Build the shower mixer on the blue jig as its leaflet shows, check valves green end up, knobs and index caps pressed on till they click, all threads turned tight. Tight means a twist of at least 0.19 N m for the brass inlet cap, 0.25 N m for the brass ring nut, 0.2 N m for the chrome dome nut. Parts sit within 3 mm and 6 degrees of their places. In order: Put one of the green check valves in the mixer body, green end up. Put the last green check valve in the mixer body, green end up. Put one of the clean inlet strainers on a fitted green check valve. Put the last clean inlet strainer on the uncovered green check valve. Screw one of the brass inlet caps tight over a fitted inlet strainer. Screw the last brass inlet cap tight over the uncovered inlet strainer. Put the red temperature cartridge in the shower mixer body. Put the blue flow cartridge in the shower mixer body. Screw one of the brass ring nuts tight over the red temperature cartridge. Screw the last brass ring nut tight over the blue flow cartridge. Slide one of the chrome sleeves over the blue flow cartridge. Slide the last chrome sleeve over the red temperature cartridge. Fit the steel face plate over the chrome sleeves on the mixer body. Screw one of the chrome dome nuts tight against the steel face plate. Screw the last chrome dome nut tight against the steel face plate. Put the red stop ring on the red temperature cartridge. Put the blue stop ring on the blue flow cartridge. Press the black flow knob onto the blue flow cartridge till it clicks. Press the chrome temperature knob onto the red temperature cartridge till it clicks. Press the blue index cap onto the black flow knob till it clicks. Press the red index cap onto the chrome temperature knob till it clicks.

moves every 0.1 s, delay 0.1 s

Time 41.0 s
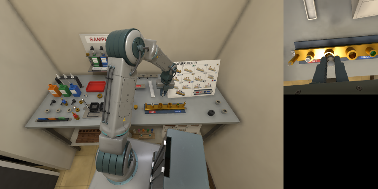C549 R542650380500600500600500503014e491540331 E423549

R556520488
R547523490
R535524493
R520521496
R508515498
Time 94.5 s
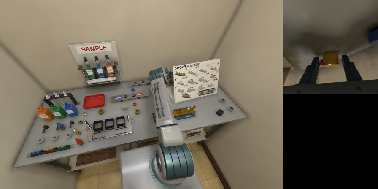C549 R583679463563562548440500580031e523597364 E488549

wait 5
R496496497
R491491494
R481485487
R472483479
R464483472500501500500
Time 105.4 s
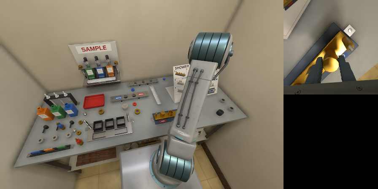C549 R587669363500600501580500439031e549539327 E488549

R500500500500556500500
R500500500500556500500
R500500500500556500500
R500500500500556500500
R500500500500556500500
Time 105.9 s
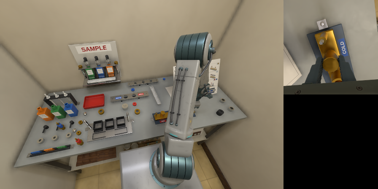C549 R587669363500600500490500400031e540542333 E488549

R500500500500556500500
R500500500500556500500
R500500500500556499500
R500500500500556499500
R500500500500556500500e478515513
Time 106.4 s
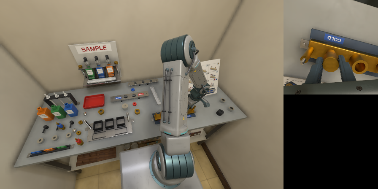C549 R587669363500600500410500456031e530547339 E488549

R500500500500556500500
R500500500500556499500
R500500500500552499500
R500500500500533500500
R500499500500513500500
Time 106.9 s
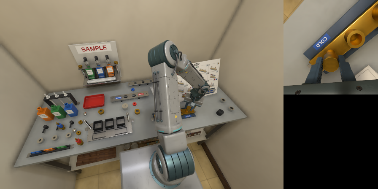C549 R587669363500600500414500551031e521555345 E488549

hold
hold
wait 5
R500499500500500500510
R500499500500500500509
hold
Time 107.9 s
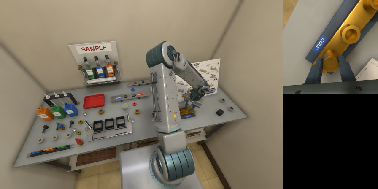C549 R587669363500600501421500561041e520556345 E488549

hold
R500500500500488500500
R500500500500466500500
R500499500500450500500
R500499499500444500500
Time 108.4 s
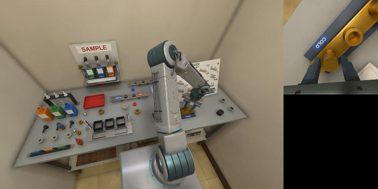C549 R587669363500600500409500542040e522554344 E488549

R500500500500444500500
R500500500500444500500
R501500500500444500500
R500500500500444500500
R500500500500444500500
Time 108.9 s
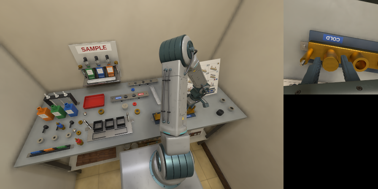C549 R587668363500600500416501446040e531546338 E488549

R500499500500444500500e516491490
R500499500500444500500
R500500500499444500500
R500500500499444500500
R500500500500444501500
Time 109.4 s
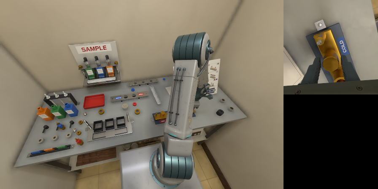C549 R587669363501600500502500400040e540542332 E488549

R500500500500444501500
R500500500500444500500
R500499500500444500500
R500500499500444500500
R500500500500445500500
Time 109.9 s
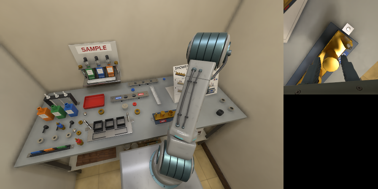C549 R587669363500600500586500449040e550539326 E488549

R500500500500445500500
R500499500500444500500
R500500500500444501500
R500500500500444501500
R500500500500444500500
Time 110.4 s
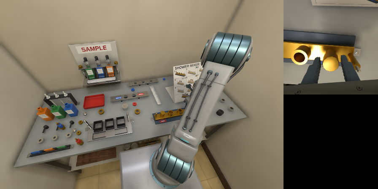C549 R587668363500600500589500546040e559538321 E488549

R500500500500444500500
R500500500500444500500
R500500500500444500500e513501491
R500500499501444500500
R499500500500445500500
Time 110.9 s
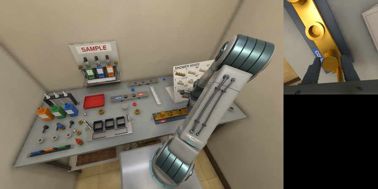C549 R587668363500600500507500600040e567539316 E488549

R500500500500445500500
R500500500500444500500
R500500499500444501500
R500500500500456501500
R500500501500478500500
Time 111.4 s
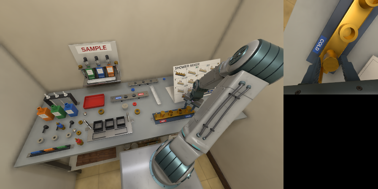C549 R587668363500600500419500559040e576540310 E488549

hold
hold
hold
R501500499501500500460
hold
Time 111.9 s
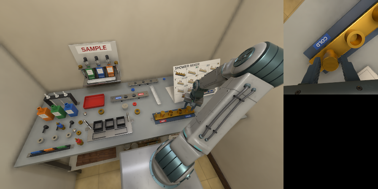C549 R587668363501600500409501542040e578541309 E488549

R500500500
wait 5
R500501500
hold
hold
R500501500499523501500
R500501500499545501500
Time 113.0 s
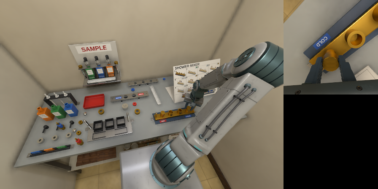C549 R587668363501600501410500544031e578541309 E488549

R500501500500556500500
R500501500500557500500
R500501500500557500500
R500501500500556500500
R500501500499556500500
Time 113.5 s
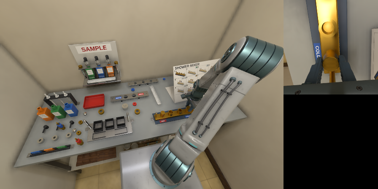C549 R587669363500600501488499599031e570539314 E488549

R500501500499556500500
R500501500500556500500
R500501500500556500500
R500501500499556500500
R500501500499556500500
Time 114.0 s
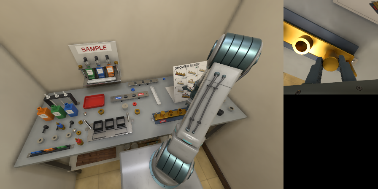C549 R587669363500600501578499562031e562538319 E488549

R500501500499556500500
R500501500500556500500
R500501500500556500500
R500501500500556500500
R500501500500556500500
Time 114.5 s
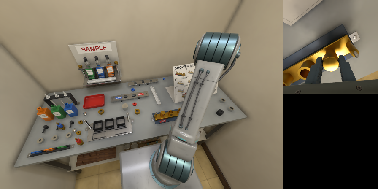C549 R587669363500600501594500467031e553539324 E488549

R500501500500556500500
R500501500500556500500
R500501500500556500500
R500501500500556500500
R500501500500556500500
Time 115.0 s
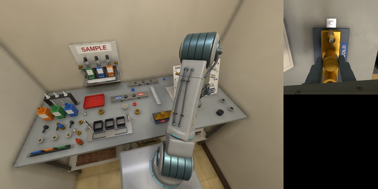C549 R587669363500600501521501402031e544541330 E488549

R500501500500556500500
R500501500500556500500
R500501500500556500500
R500501500500556500500
R500501500500556500500
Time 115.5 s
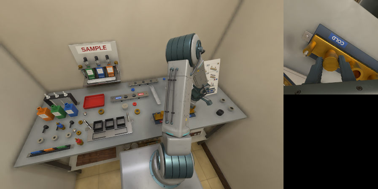C549 R587669363500600501428500430031e535545336 E488549

R500501500500556500500
R500501500500556500500
R500501500500556500500
R500501500500556500500e479518514
R500501500500553500500
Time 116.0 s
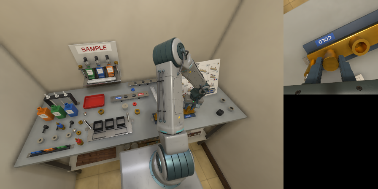C549 R587669363500600501403500524031e525551342 E488549

R500501500500534499500
hold
R500501500500502500500
hold
R500501500499500500510
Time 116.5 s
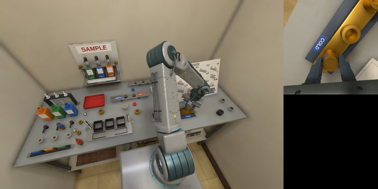C549 R587669363500600501421500561031e520556345 E488549

R500501500499499500509
hold
hold
R500500499500497500500
R500500500500478500500
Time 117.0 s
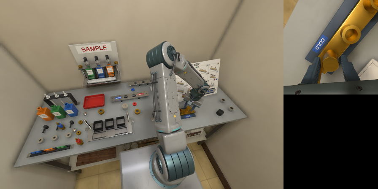C549 R587669363500600500420500560040e520556346 E488549

R500500500500457500500
R501499500500446500500
R500499500500444500500
R500500500500444500500
R500500500500444501500
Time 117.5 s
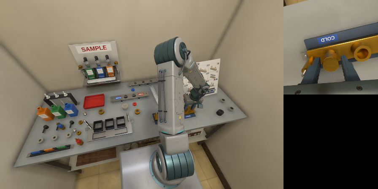C549 R587669363501600500401501483040e527550341 E488549

R500500500500444501500
R500499500500444500500
R500500500500444500500
R500500500500444500500
R500500500500444500500
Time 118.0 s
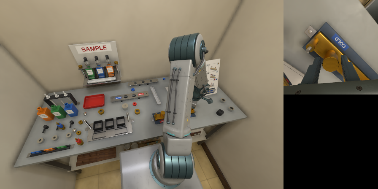C549 R587669363500600500462501407040e537544335 E488549

R500499500500444500500
R500499500500444500500
R500500500499444500500
R500500500499444500500
R500500500500444501500
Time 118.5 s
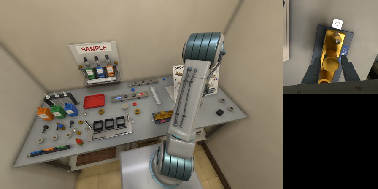C549 R587669363501600500559500419040e546540329 E488549

R500500499500444501500
R500500499500444500500
R500500500500444500500
R500500501500444500500
R500500500500444500500e514499492
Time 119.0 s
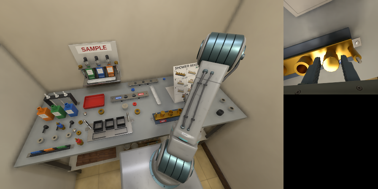C549 R587669363500600500600500508040e556539323 E488549

R500500500500445500500
R500500500500445500500
R500500500500444501500
R500500499500444501500
R500500500500444500500
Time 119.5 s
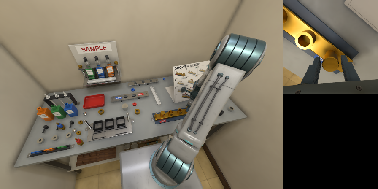C549 R587669363500600500546500589040e564539318 E488549

R500500500500444500500
R500500500501444500500
R500500500501444500500
R500500500500444500500
R500500500500445500500
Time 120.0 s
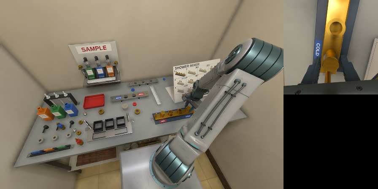C549 R587669363501600501449500586040e573540313 E488549

R500500500500448500500e514504491
R500500499500467500500
R499500500500487500500
hold
hold
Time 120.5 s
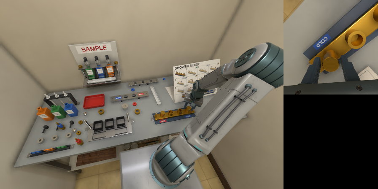C549 R587669363501600500409501541040e579542309 E488549

R500500500500501501460
hold
hold
hold
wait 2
R500500500500523500500
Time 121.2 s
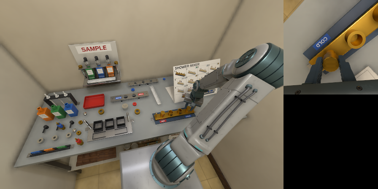C549 R587669363500600500409500542031e579542309 E488549

R500500500500545500500
R500500500500555500500
R500500500500556500500
R500500500500556500500
R500500500499556500500
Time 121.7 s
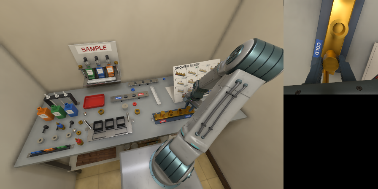C549 R587669363500600501459499591031e573540313 E488549

R500500500499556500500
R500500500500556500500
R500500500499556500500
R500500500499556500500
R500500500499556500500
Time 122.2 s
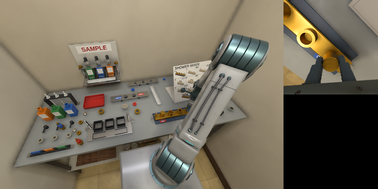C549 R587669363500600501556499583031e564539318 E488549

R500500500499556500500
R500500500500556500500
R500500500500556500500
R500500500500556500500
R500500500500556500500
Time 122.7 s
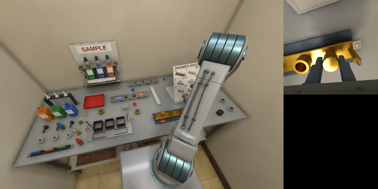C549 R587669363500600501600500496031e555539323 E488549

R500500500500556500500
R500500500500556500500
R500500500500556500500e480506513
R500500500500556500500
R500500500500556500500
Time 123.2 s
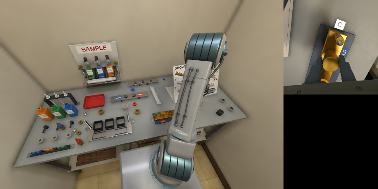C549 R587669363500600501549500413031e546541329 E488549

R500500500500556500500
R500500500500556500500
R500500500500556500500
R500500500500556500500
R500500500500556500500
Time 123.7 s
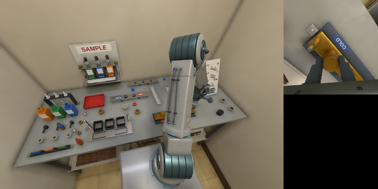C549 R587669363500600500452500412031e537544335 E488549

R500500500500556500500
R500500500500556500500
R500500500500556500500
R500500500500556500500
R500500500500557499500
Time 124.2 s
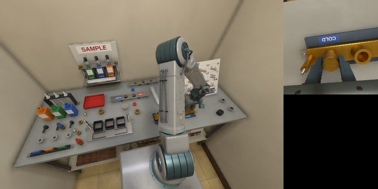C549 R587669363500600500400500494031e527550341 E488549

R500500500500553499500
R500501500500534500500
R500501499500515500500
R500501500
hold
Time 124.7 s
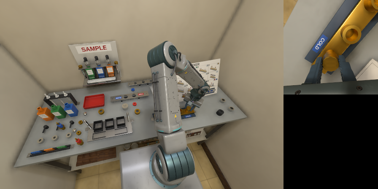C549 R587669363500600501420500560032e521556345 E488549

R500501500500500500510
R500501500500500500509
hold
hold
hold
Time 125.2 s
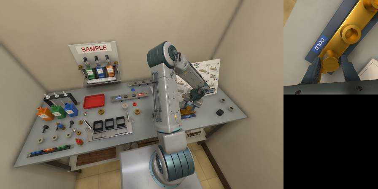C549 R587670363500600501421500561040e521556345 E488549

hold
R500494500
R499487499e493496496
R496479499500498500500e490491491
R492475497500496500515
R481474494500490500500
R469477490499484500500
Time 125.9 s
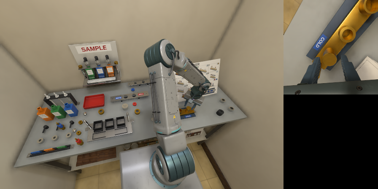C549 R586662362501600501419500558054e517552341 E488549

R458481487499479500500
R452484485500476500500
R449487484500475501500
R448490484499474500500
R448494484499474500500
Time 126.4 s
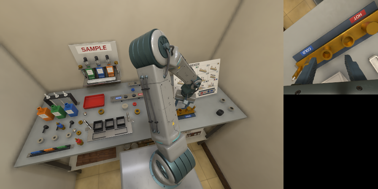C549 R564652356500600501403500525055e506537321 E488549

R448495484500474500500
R448495484500474501500
R447496484499473501500
R448498484499473500500
R448498484500474500500
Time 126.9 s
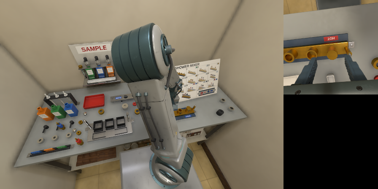C549 R537650347500600500403500477055e501528297 E488549

R447499483500474501500
R447499483500474501500
R448500484500474501500
R448500484499473500500
R448500484499473500500
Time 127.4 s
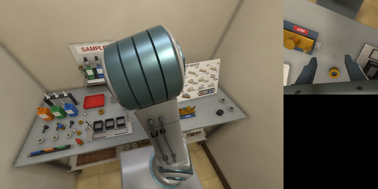C549 R509649339500600501424500435055e502524281 E488549

R447501484500474501500
R447501484500474501500
R448501484500474501500
R447502484500474501500
R448503484499474501500
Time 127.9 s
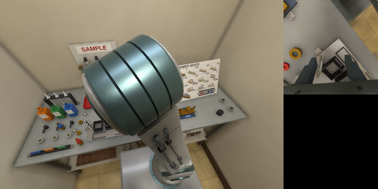C549 R482649330500600501463501407055e498525274 E488549

R448503484499473500500
R448503484500473500500
R447503484500474501500
R448503484500474501500
R448504485500474501500
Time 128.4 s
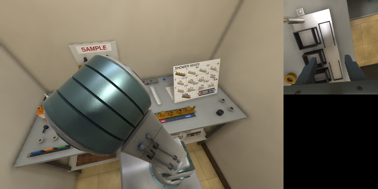C549 R454651322500600500511500401055e488529270 E488549

R448504484499474501500
R448505484499474500500e475516495
R448505485500474500500e474518495
R448506484500474501500e475518497
R450506485500474501500
